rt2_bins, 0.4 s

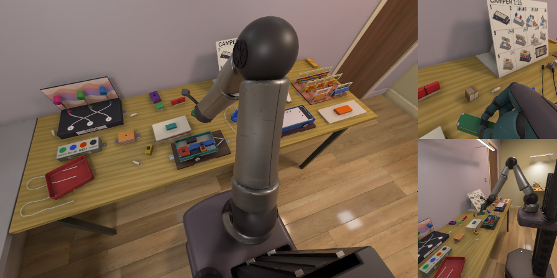R 568 -13 96, 38 28 -88, 60 -80 0, 1, tips 15 34 124, 17 56 125, 6 45 63, -10 42 56, -22 41 51. Base. Camera 9 131 733, 52 -18 -83, -32 -95 0

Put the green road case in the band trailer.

0 98 153 152 128 128 185 254 128 128 128 128 128 128 128 128 128 128 128 128 128 128 128 128 128 128
